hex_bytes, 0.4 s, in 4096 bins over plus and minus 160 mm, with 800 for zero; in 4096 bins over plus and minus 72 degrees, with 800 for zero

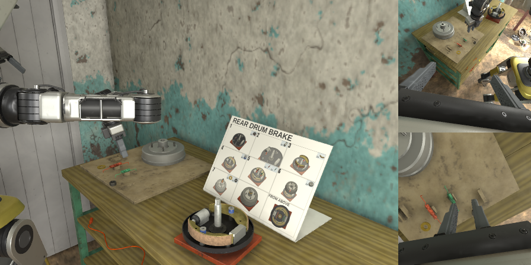R -287 511 1232, 23 97 3, 40 -7 -92, 28. L -728 241 1389, 74 64 -20, -33 9 -94, 110. Base. Camera 631, -1 34 94, 100 2 0

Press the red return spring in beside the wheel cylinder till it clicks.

7013FB82F8897BF69EBDE800800800800800800000800800800
